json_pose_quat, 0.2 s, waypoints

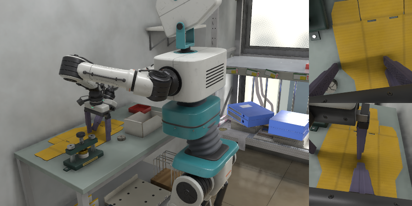R 546 135 885, 2 64 -77, 100 -3 0, 0. L 470 176 885, 6 0 -100, 100 -3 6, 128. Base. Camera -531 1041 1476, 57 -76 -32, -81 -59 -4
{"right": {"position": [0.546, 0.135, 0.885], "rotation": [0.237, -0.675, -0.654, -0.245], "gripper": 0.000}, "left": {"position": [0.470, 0.176, 0.885], "rotation": [0.020, 0.718, 0.695, 0.020], "gripper": 0.128}, "base": [0.000, 0.000, 0.000]}

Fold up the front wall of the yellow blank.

{"right": {"position": [0.546, 0.135, 0.866], "rotation": [0.236, -0.676, -0.654, -0.246]}, "left": {"position": [0.474, 0.176, 0.873], "rotation": [0.021, 0.719, 0.695, 0.020]}}
